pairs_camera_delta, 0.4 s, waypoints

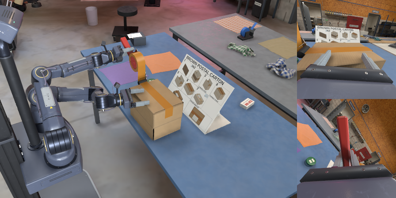R -100 -286 1619, 86 -31 41, 27 -41 -87, 22. L -22 -14 1457, 96 -12 25, 27 59 -76, 100. Base. Camera 1083, 1 -79 -61

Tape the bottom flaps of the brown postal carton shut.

R: position x=-1 y=+6 z=+5 rotation rx=-1.1 ry=+0.3 rz=-0.4 grip=-22 | L: position x=+1 y=+8 z=+6 rotation rx=-0.6 ry=-1.2 rz=+1.5 grip=+1 | base forward=+0 left=+0 turn_left=+0.0
